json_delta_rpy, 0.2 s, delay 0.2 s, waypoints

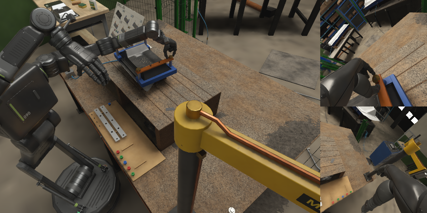R 431 71 639, -1 0 -100, 100 0 -1, 96, tips 15 -12 123, 21 106 124, 4 106 125, -13 107 122, -28 104 102. L 545 633 394, -1 0 -100, -58 -81 0, 19, tips 15 -24 124, 15 -70 127, 7 -45 76, -9 -41 68, -21 -40 61. Base. Camera 885 -399 1090, -27 63 -73, 94 33 -5

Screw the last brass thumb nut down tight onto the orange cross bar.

{"right": {"position": {"x": 0.2, "y": 0.1, "z": -0.1}, "rotation": {"roll": 0.2, "pitch": -0.2, "yaw": 0.0}}, "left": {"position": {"x": 0.0, "y": 0.0, "z": 1.0}, "rotation": {"roll": 0.0, "pitch": -0.8, "yaw": 0.0}, "thumb": {"thumb_x": -0.1, "thumb_y": -0.1, "thumb_z": 0.1}, "index": {"index_x": -0.1, "index_y": -0.2, "index_z": 0.0}, "middle": {"middle_x": 0.0, "middle_y": 0.0, "middle_z": -0.8}, "ring": {"ring_x": -1.0, "ring_y": 1.0, "ring_z": -1.0}, "little": {"little_x": 0.0, "little_y": 1.0, "little_z": -1.0}}, "base": {"forward": 0.0, "left": 0.2, "turn_left": 0.0}}
